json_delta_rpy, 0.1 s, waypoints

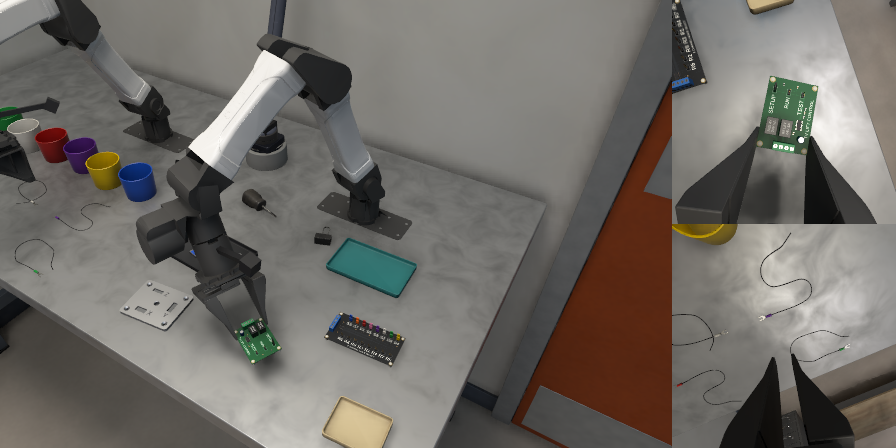R 423 -236 975, 3 12 -99, 19 97 12, 16. L 445 304 904, 19 47 -86, 90 -44 -5, 49. Camera 800 672 1549, -65 -38 -66, -52 86 1

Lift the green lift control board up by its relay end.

{"right": {"position": {"x": 17.0, "y": 68.6, "z": 0.0}, "rotation": {"roll": 5.4, "pitch": 2.4, "yaw": -9.0}}, "left": {"position": {"x": -22.2, "y": -60.0, "z": 20.0}, "rotation": {"roll": -0.3, "pitch": -0.1, "yaw": -2.3}, "grip": 0.52}}
